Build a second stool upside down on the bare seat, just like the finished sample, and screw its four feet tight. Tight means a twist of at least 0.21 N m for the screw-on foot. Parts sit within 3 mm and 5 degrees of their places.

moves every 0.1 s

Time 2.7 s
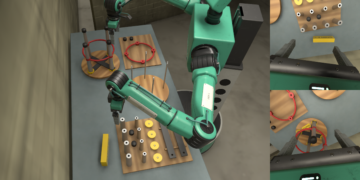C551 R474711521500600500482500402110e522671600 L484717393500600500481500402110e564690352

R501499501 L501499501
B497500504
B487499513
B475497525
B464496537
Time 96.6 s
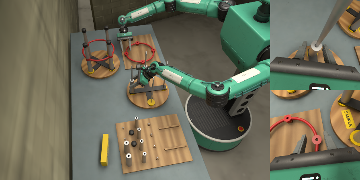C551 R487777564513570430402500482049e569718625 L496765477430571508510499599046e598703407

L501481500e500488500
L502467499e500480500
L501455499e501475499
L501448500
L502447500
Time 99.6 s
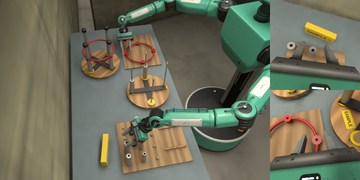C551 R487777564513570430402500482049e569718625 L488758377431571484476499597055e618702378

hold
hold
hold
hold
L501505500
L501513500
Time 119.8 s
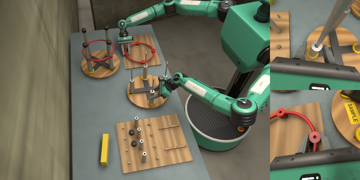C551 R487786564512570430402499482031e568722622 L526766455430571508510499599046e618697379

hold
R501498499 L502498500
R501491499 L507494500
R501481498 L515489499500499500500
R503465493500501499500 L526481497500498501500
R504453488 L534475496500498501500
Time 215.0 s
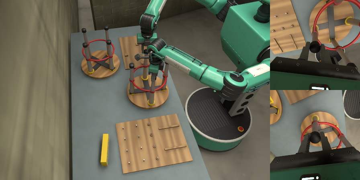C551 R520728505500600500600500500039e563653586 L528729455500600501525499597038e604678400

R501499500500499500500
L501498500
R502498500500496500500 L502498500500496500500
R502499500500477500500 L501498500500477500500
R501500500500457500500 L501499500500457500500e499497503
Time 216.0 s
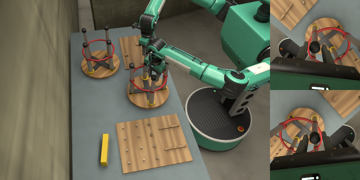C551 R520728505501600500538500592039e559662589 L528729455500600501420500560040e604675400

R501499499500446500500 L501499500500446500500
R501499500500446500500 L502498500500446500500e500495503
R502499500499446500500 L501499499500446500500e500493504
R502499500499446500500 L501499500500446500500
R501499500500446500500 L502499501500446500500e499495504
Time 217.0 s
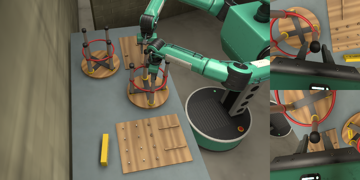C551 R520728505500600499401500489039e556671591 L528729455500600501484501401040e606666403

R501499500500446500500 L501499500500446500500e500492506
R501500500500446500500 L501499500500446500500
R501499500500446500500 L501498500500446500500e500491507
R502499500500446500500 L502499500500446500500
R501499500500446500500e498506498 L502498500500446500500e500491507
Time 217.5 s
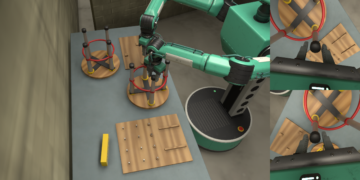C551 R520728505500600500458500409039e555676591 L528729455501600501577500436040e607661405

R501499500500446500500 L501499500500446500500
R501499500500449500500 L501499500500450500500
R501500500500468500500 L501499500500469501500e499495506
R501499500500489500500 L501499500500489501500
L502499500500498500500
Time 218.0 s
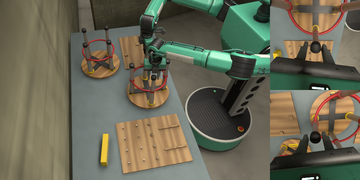C551 R520728505500600500526499403039e555678591 L528729455500600501600500500040e608656408

R502498499500500500461 L502499499500500500461
R501499499
L501499500
hold
R501499500500504500500 L500499500500504500500
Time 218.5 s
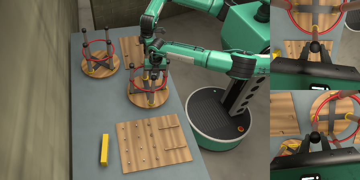C551 R520728505501600499526499404029e555678591 L528729455500600501600500500029e608656407

R501499500500523500500 L500499500500522500500
R501499500500542500500e501494498 L500499500500542500500e496512497
R501499500500551500500 L500499500500551500500
R501499500500552500500 L500499500500553500500e496513496
R501499501501552500500 L500500500500553500500
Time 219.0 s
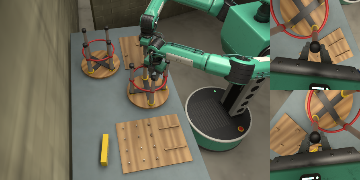C551 R520728505501600499455499411029e555675591 L528729455500600501575500433029e607661405

R501499501501552500500 L500500500500553500500e496512498
R501499501501553500500 L500500500500553500500
R501499501501552500500e501492495 L500500500500553500500
R501499501501552500500 L501500500500553500500
R501499501501552500500 L501500500500553500500e496511499
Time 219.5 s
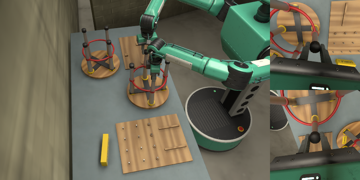C551 R520728505500600499401500489029e556672591 L528729455500600500485500401029e606667402

R501499501501552500500 L501500500500553500500
R501499501501552500500e502492495 L501500500500553500500e497510499
R501499501501553500500 L501500500500553500500
R501499501501553500500 L500500500500552500500e497510500
R501499501501552499500 L500500500500552500500
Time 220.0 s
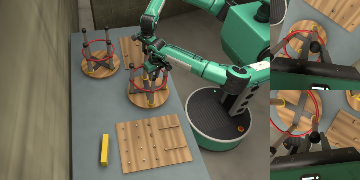C551 R520728505500600499437501578029e558667590 L528729455500600500409500460029e605671401

R501499501500552500500e502491494 L500500500500552500500e497509500
R501499501500552500500 L501500500500552500500
R501499501500552500500 L501500500500552500500e497508500
R501499501501553500500 L501500500500553500500
R501499501501553500500 L501500500500553500500e497508501
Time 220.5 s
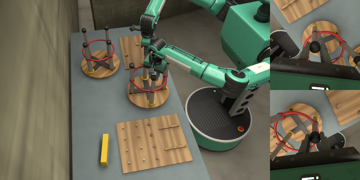C551 R520728505500600499531501595029e559662589 L528729455500600500416500555029e605675400

R501499501500553500500 L501500500500553500500
R501499501500552500500e503489492 L500500500500552500500e497508502
R501499501501553500500 L500500500500553500500
R501499500501550500500 L501500500500550500500e497506502
R501499500500532500500 L501500500500531500500
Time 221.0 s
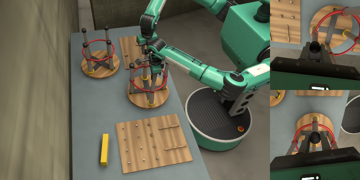C551 R520728505500600500596500528029e562656587 L528729455500600501498499600029e604678400

L501500500500512500500
hold
hold
R501499500500501500518
hold
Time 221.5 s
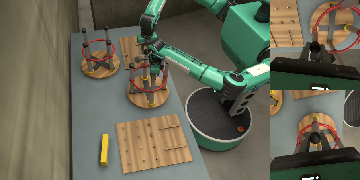C551 R520728505500600499598500519038e562655587 L528729455500600501507499600028e604678400

hold
hold
R501498500 L502500500500501500518
R501492500500498500500
R501486499500495500500 L502499500
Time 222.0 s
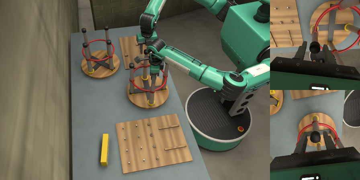C551 R520726505500600499598500521046e562655587 L528729455500600501508499600046e604678400

R500480498500491500500 L501493500500498500500
R499477495500488500500 L501486500500495500500
R493481487500485500500 L502480502500491501500
R486488479500484500500 L505477505500488501500
R481495472500483500500 L510481512500486500500
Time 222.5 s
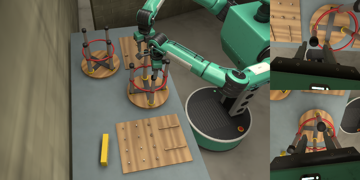C551 R515717498501600499589500545046e561654581 L529720456500600501492499600046e604675400

R479499468500483501500 L516488521500484500500e499489506
R479501467500483501500 L521494528500483500500e499490506
R479500467500483501500 L524497532500483500500e499492506
R479500467500483501500 L525500533500483500500
R480501470500485501500 L524501533500483500500
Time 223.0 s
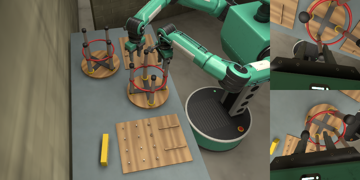C551 R502718480501600500570500572046e558662558 L541719472499600500461500592046e605669403

R485502477500489500500 L523501532500483499500
R491500486499492501500 L522501530501484499500
R496499494499496501500 L517500523501488500500e497495508
L512499516500493500500
L506499508500497500500
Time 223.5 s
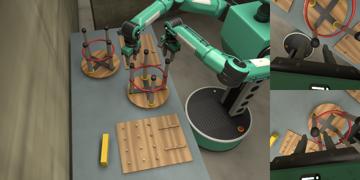C551 R498718475501600499562500578046e559667546 L550719484500600500441500581046e603666407

L502500502500499500500
hold
L501499500
hold
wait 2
L502499501
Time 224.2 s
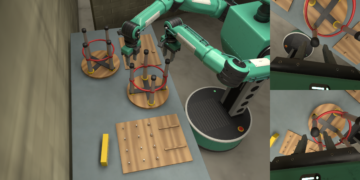C551 R498718475500600499563500578046e559667546 L550719484500600500441500581046e603666407

hold
hold
hold
R502503500500497500497 L501502500500497500497
R502507500500494500494 L501506500500494500500
R501513501500490500500 L501512500500490500500
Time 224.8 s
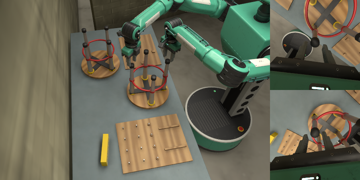C551 R498720475501600499559500581040e558667546 L550721485500600500437500578043e603666407

R501516501500488500500 L501516500500488500496
R502514501500489500500 L501515500500490500500
R502510500500488501500 L501510500500489500500
R502504500500474501500 L501504501500474500500e501496502
R502500501500456500500 L501500501500457500500e502490504
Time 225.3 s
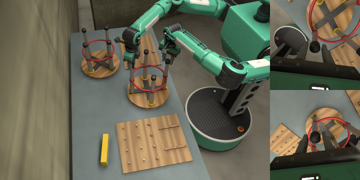C551 R498727474500600500531500595040e557671548 L550727485501600501417500555039e603668407

R502498501500448500500 L501499501500450500500
R501499501500447500500 L501499500500448501500e502490503
R501500500500447500500 L501499499500448500500
R501500500500447500500 L501498500500448500500e502489505
R502499500499446500500 L501499500500448500500
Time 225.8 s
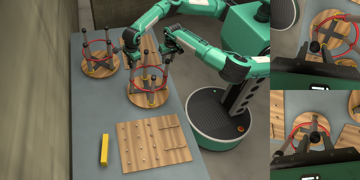C551 R498727475500600499437500577040e556673548 L550727484500600501408500462039e605661409

R502499501499446500500 L501499501500448500500e503488506
R502499501500447500500 L501499501500448500500
R501499500500447500500 L501498501500448500500e503487508
R501499500500446500500 L502499500500448500500
R502499501500446500500 L501499500500448500500e504486508
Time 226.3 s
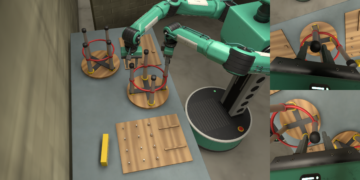C551 R498727475500600499401500486040e555676549 L550727485500600500482500402039e607653412

R502499501500446500500 L501499500500448500500
R502499500500447500500 L501498500500448500500e504486510
R501499500500447500500 L501499500500448500500
R501499500500446500500 L501499500500448501500e505485512
R501499501500447500500 L501499500500449501500
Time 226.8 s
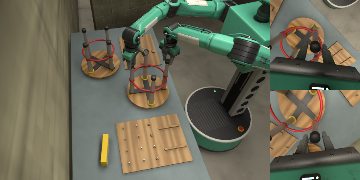C551 R498727475501600499461500408040e555678549 L550727485500600500573500431039e610644418

R502499501500447500500e500502496 L501498501501449500500e505485514
R502499501500447500500 L501498500501449500500
R501499500500449500500 L501498500500451500500
R501499500500468500500 L502499500500470500500e502492511
L501499500500490500500
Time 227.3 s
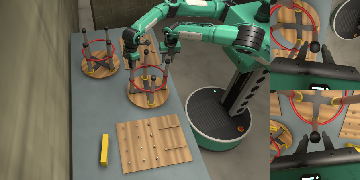C551 R498727475501600499546499411040e555679549 L550727485501600501600499509039e614636425

hold
R501499500500500500460 L501500500500500500461
hold
hold
hold
